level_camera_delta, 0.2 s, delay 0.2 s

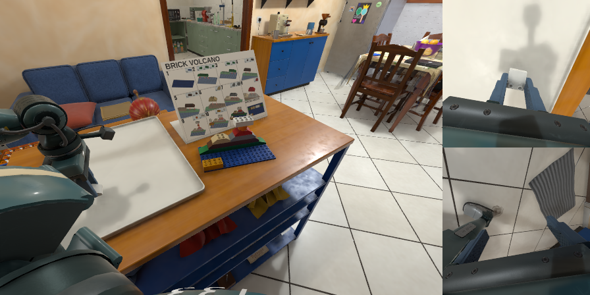R 281 811 -276, -22 90 -37, 21 -33 -92, 110. L -329 370 296, 0 100 -1, 45 0 -89, 31. Base. Head 30 39. Camera 1292, 0 63 78, 100 0 0

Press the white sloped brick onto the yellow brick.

R500500500 L591458541500507500493 B500500500
